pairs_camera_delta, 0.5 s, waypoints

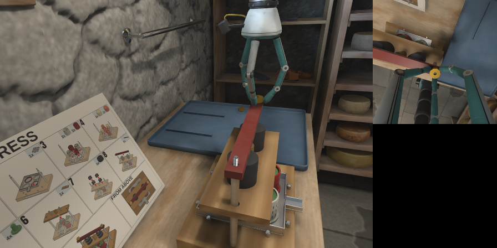R 175 -64 612, 6 90 43, 55 -39 74, 25, tips 0 -18 200, 16 11 200, -18 9 201. Base. Camera 453, -6 -90 -43

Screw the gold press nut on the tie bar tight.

position x=+0 y=+1 z=+1 rotation rx=+3.0 ry=+43.4 rz=+20.8 grip=-18 thumb thumb_x=+0 thumb_y=+20 thumb_z=-9 index index_x=-25 index_y=-16 index_z=-12 middle middle_x=+29 middle_y=-14 middle_z=-13 | base forward=+0 left=+0 turn_left=+0.0
